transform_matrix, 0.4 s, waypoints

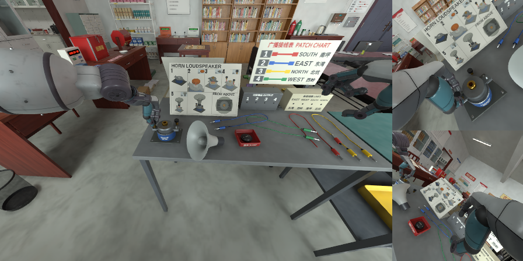R 661 -357 1076, 41 19 -89, 69 57 44, 38, tips 22 18 144, 22 98 145, 9 54 93. L 714 283 897, -1 2 -100, -100 7 1, 14, tips 23 -40 152, 29 -76 153, 5 -74 153. Base. Camera 252 12 1274, 74 11 -66, 14 -99 0
right matrix: -0.596 0.689 0.413 0.661 0.796 0.574 0.190 -0.357 -0.107 0.442 -0.891 1.076; gripper: 0.038; thumb: 0.022 0.018 0.144; index: 0.022 0.098 0.145; middle: 0.009 0.054 0.093
left matrix: -0.073 -0.997 -0.010 0.714 -0.997 0.073 0.017 0.283 -0.016 0.012 -1.000 0.897; gripper: 0.014; thumb: 0.023 -0.040 0.152; index: 0.029 -0.076 0.153; middle: 0.005 -0.074 0.153
base: 0.000 0.000 0.000

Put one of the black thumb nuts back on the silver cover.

right matrix: -0.595 0.689 0.413 0.661 0.796 0.575 0.189 -0.357 -0.107 0.441 -0.891 1.076; thumb: 0.022 0.019 0.144
left matrix: -0.579 -0.815 -0.007 0.711 -0.815 0.579 -0.003 0.283 0.006 0.004 -1.000 0.898; gripper: 0.001; thumb: 0.025 -0.074 0.138; index: 0.029 -0.054 0.144; middle: 0.006 -0.063 0.148
base: 0.000 0.000 -0.001
